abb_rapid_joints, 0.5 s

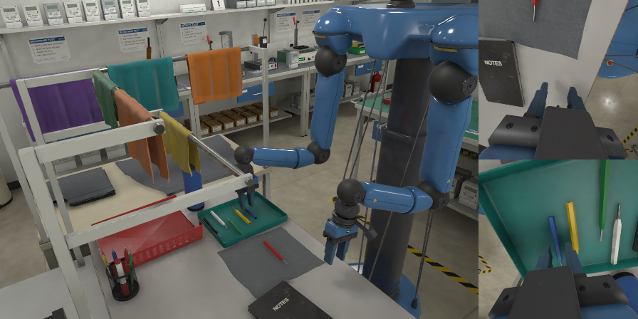R joints 16 -1 107 0 -106 -102, 412 -311 42, 0 0 -100, 100 -6 0, 29. L joints -15 -9 122 -2 -102 -79, 395 139 82, 18 -1 -98, -98 6 -18, 41. Torso joints 675. Base. Camera 1057 674 834, -48 -76 -45, -83 56 -5
T_ROB_R: MoveAbsJ [16.1,-1.1,106.7,0.0,-105.8,-102.4], vmax, fine, tool0;
T_ROB_R: g_MoveTo 28.5;
T_ROB_L: MoveAbsJ [-15.1,-9.3,121.7,-2.2,-102.4,-78.8], vmax, fine, tool0;
T_ROB_L: g_MoveTo 40.8;
Set_torso [675.0];
Set_base [0.0,0.0,0.0];

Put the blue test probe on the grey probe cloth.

T_ROB_R: MoveAbsJ [16.5,-1.4,103.5,-0.2,-102.3,-102.9], vmax, fine, tool0;
